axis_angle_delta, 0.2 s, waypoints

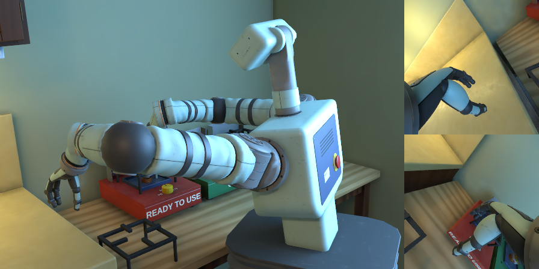R 500 -13 230, -5 1 -100, 96 -27 -5, 76, tips 12 -5 104, 20 84 105, 5 83 105. L 502 332 252, 0 1 -100, -100 0 0, 50, tips 13 -8 104, 20 -71 105, 6 -71 106. Base. Camera -285 1108 724, 44 -85 -28, -89 -45 -4

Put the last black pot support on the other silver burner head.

right position: -0.2 4.7 -1.8; rotation: 0.15 -0.06 -0.99 2.3; gripper: 7.6; thumb: 0.0 0.0 0.0; index: 0.0 0.0 0.0; middle: 0.0 0.0 0.0
left position: 0.0 0.0 0.0; gripper: 5.0; thumb: 0.0 0.0 0.0; index: 0.0 0.0 0.0; middle: 0.0 0.0 0.0
base: 0.0 0.0 0.0
